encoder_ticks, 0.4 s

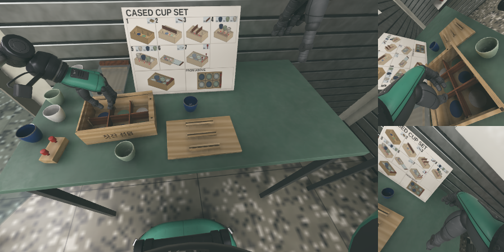R joints 1 118 26 121 96 -61 46, 477 -273 1091, 0 0 -100, 100 0 0, 96, tips 15 -12 123, 21 106 124, 4 106 125, -13 107 122, -28 104 102. L joints 89 61 -87 89 118 -61 -66, 534 227 877, 8 -1 -100, -13 99 -2, 12, tips 15 -33 125, 24 -60 125, 6 -60 125, -10 -41 66, -21 -39 59. Torso joints 218. Base. Camera 146 -9 1258, 58 -8 -81, -10 -99 2
2059,3386,2340,3423,3143,1351,2567,96,15,-12,123,21,106,124,4,106,125,-13,107,122,-28,104,102,3059,2744,1058,3064,3387,1357,1293,12,15,-33,125,24,-60,125,6,-60,125,-10,-41,66,-21,-39,59,218,0,0,2048

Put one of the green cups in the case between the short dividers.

2058,3388,2341,3423,3143,1352,2568,96,15,-12,123,21,106,124,4,106,125,-13,107,122,-28,104,102,3076,2781,1085,3037,3407,1338,1314,22,15,-28,125,24,-66,125,6,-66,125,-10,-41,66,-21,-39,58,218,0,0,2048
